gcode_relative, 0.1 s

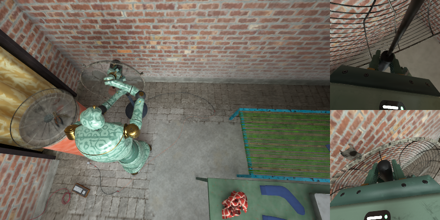R 655 -62 1288, 92 -14 -36, -30 -84 -45, 38. L 655 -35 1262, 58 12 80, -58 75 31, 26. Base. Camera -260 -539 2359, 40 3 -91, -1 -100 -4

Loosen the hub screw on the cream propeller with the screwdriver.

T1 G91 G1 X-0.1 Y-0.3 Z-0.4 A0.4 B1.2 C-1.1 S38.2
T2 G91 G1 X0.0 Y0.0 Z0.0 A0.0 B0.0 C0.0 S0.0
